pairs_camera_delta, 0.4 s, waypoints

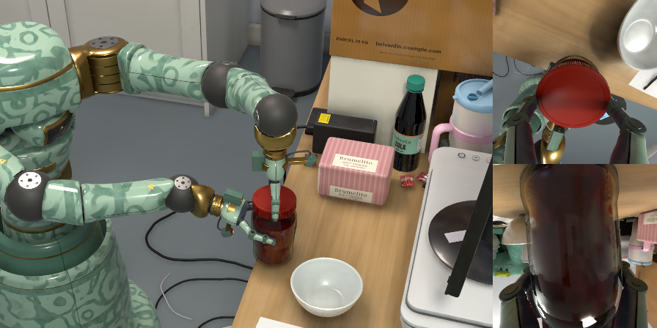R 52 105 1398, 94 31 -10, 27 -59 76, 69, tips 0 -40 96, 0 40 97. L 45 61 1366, 0 79 61, 4 61 -79, 64, tips 0 36 97, 0 -39 98. Camera 1762, 0 -79 -61

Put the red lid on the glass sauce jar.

R: position x=+0 y=+0 z=+0 rotation rx=-0.1 ry=+0.0 rz=+0.0 grip=-15 thumb thumb_x=+0 thumb_y=+44 thumb_z=-11 index index_x=+0 index_y=-59 index_z=-28 | L: position x=+0 y=+4 z=+3 rotation rx=+0.0 ry=+0.1 rz=+0.1 grip=-15 thumb thumb_x=+0 thumb_y=-38 thumb_z=-10 index index_x=+0 index_y=+59 index_z=-31
